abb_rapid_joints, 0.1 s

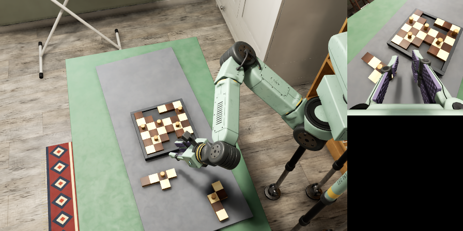R joints 43 115 -79 122 -101 108 118, 702 39 109, 51 -47 -72, -67 -74 0, 30. Torso joints 581. Base. Camera 736 594 1163, -2 -55 -83, -100 5 -1
MoveAbsJ [43.2,115.2,-78.9,122.1,-100.7,108.5,117.8], vmax, fine, tool0;
g_MoveTo 29.8;
Set_torso [580.9];
Set_base [0.0,0.0,0.0];

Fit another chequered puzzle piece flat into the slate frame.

MoveAbsJ [41.3,115.1,-74.8,128.0,-97.6,107.4,117.5], vmax, fine, tool0;
